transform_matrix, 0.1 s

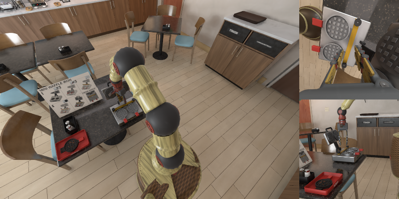R 608 -108 908, 0 0 -100, 99 12 0, 40. Camera 30 138 1732, 41 -42 -81, -71 -70 0
matrix: -0.119 0.993 0.004 0.608 0.993 0.119 -0.001 -0.108 -0.001 0.004 -1.000 0.908; gripper: 0.040

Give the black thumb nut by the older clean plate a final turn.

matrix: -0.499 0.867 0.008 0.613 0.867 0.499 0.008 -0.083 0.003 0.011 -1.000 0.909
